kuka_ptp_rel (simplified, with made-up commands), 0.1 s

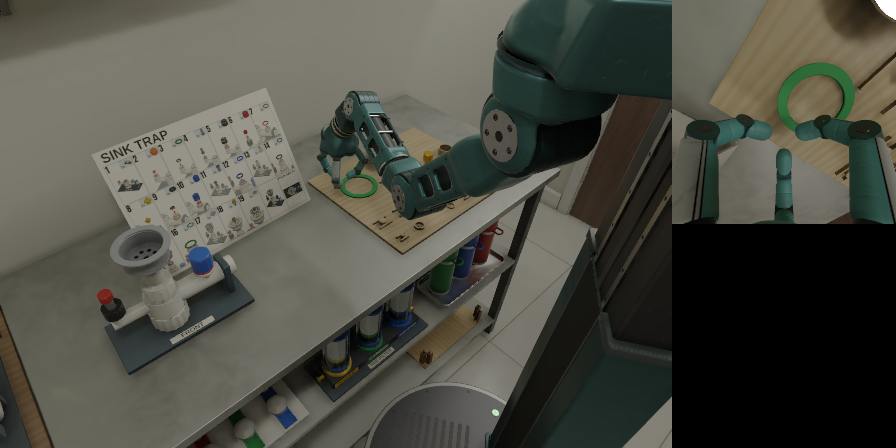R joints 51 34 75 17 -74 154, 436 -402 44, -3 2 -100, -91 42 3, 30, tips 0 -24 136, 20 12 136, -20 11 137. Torso joints 654. Base. Camera 171 529 783, 21 -70 -68, -96 -27 -2

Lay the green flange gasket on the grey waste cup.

PTP_REL {A1 0.09, A2 -0.28, A3 0.18, A4 0.10, A5 0.44, A6 -0.05}
